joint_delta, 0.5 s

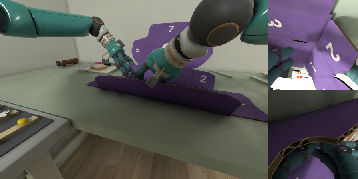R joints 89 45 -73 117 33 -57 25, 512 66 823, 51 53 -67, 1 78 62, 0, tips 0 -5 144, 12 2 146, -12 2 146. L joints 85 51 -49 64 113 -77 -157, 613 123 838, -7 -69 -72, 100 -3 -7, 67, tips 0 42 141, 12 -42 143, -12 -42 143. Torso joints 394. Base. Head 13 25. Camera 187 21 953, 88 20 -42, 23 -97 0

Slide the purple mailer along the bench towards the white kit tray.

R603521495466766418398550t500471502i500531501m500531500 L518504484493483485542503t500502504i500499502m500499503 B500500500
